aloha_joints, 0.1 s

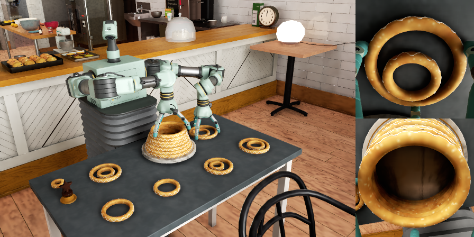R joints 103 8 -95 101 -110 102 14, 420 42 117, 0 0 -100, -68 -73 0, 142, tips 0 -96 138, 84 49 137, -83 48 137. L joints 76 61 -81 126 -134 111 80, 388 289 13, 0 0 -100, 61 79 0, 142, tips 0 82 146, 70 -39 146, -70 -39 147. Torso joints 269. Base. Camera 1534 -763 759, -73 56 -40, 62 78 -3
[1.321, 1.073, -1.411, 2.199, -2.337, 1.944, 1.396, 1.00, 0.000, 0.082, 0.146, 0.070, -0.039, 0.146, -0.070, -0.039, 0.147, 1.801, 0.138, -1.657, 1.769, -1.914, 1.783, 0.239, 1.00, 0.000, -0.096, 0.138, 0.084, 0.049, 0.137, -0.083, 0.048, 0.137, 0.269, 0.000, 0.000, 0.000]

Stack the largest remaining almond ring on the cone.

[1.349, 1.074, -1.404, 2.204, -2.323, 1.971, 1.386, 0.92, 0.000, 0.066, 0.151, 0.043, -0.026, 0.152, -0.043, -0.025, 0.152, 1.825, 0.140, -1.645, 1.764, -1.896, 1.799, 0.225, 1.00, 0.000, -0.096, 0.138, 0.084, 0.048, 0.137, -0.083, 0.048, 0.137, 0.269, 0.000, 0.000, 0.000]
